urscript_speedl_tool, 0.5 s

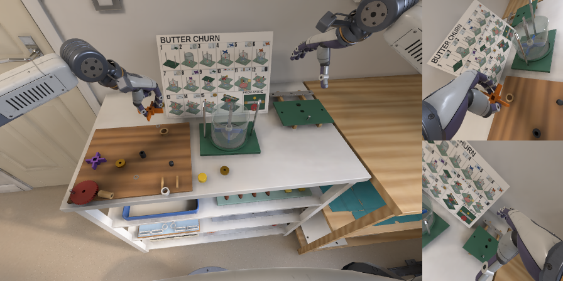R 286 301 510, 0 100 0, -23 0 97, 96, tips 15 -33 110, 21 126 111, 4 126 112, -12 126 109, -30 122 88. L -190 392 453, 0 100 0, -63 0 -77, 26, tips 15 -25 125, 24 -66 126, 6 -65 126, -9 -40 63, -21 -39 57. Base. Head -6 51. Camera 533, 0 77 64, 100 0 0

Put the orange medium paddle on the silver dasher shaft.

speedl(in_tool([0.000, 0.000, 0.000, 0.00, 0.00, 0.00]), a=5) # right
rq_move(0) # right
set_thumb([0.000, 0.000, 0.000]) # right
set_index([0.000, 0.000, 0.000]) # right
set_middle([0.000, 0.000, 0.000]) # right
set_ring([0.000, 0.000, 0.000]) # right
set_little([0.000, 0.000, 0.000]) # right
speedl(in_tool([0.170, -0.129, -0.132, 0.00, 0.00, 0.03]), a=5) # left
rq_move(192) # left
set_thumb([0.000, 0.000, 0.000]) # left
set_index([0.000, 0.000, 0.000]) # left
set_middle([0.000, 0.000, 0.000]) # left
set_ring([-0.002, 0.000, 0.001]) # left
set_little([-0.001, 0.000, 0.002]) # left
set_base([0.000, 0.000, 0.000])
set_head([0.00, 0.00])
